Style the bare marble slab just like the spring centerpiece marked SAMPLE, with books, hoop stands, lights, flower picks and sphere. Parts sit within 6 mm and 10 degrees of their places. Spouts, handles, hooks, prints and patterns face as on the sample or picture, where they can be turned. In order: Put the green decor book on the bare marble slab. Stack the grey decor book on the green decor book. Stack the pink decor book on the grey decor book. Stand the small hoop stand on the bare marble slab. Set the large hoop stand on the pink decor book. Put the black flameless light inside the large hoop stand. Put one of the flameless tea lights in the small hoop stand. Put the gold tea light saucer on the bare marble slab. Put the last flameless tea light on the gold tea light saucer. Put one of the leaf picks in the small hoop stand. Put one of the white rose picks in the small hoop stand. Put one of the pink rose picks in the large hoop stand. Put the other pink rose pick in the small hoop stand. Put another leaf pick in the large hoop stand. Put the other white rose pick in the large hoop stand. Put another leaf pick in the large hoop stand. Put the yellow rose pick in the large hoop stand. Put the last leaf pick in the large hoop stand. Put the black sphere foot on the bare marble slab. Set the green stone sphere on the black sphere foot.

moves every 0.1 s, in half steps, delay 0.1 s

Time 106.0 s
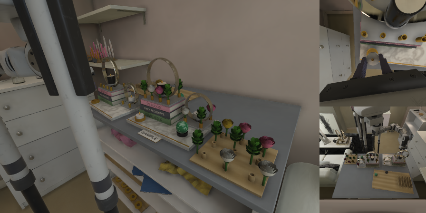C523 R395563485514597522587499450035e339509396

R496556501
R500544500
R503526501
hold
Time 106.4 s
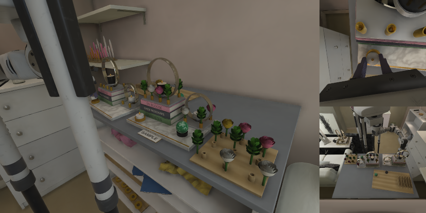C523 R395574486514596522586499449035e339516395

R500500500
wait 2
R499506498498500501500
R499514498
R500516500
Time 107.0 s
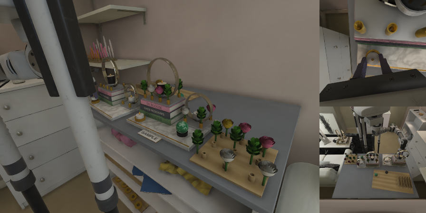C523 R395575486514597522586499449035e339516396

R500514500501500502516
hold
hold
hold
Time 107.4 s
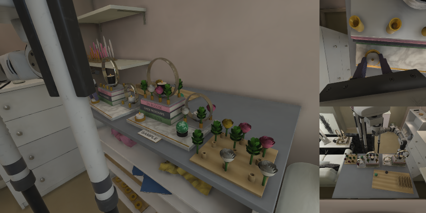C523 R395578486513597522586500449035e339517396

hold
hold
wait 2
R497480497500500500507
R497458491
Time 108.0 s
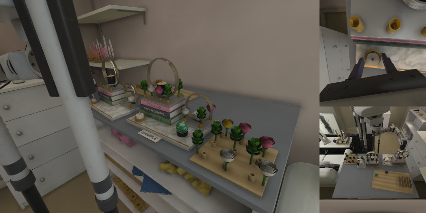C523 R395578486513597522586500449051e339517396

R509432482500498500500
R527414475500496500500
R551404471500494500500
R568402470502492499500
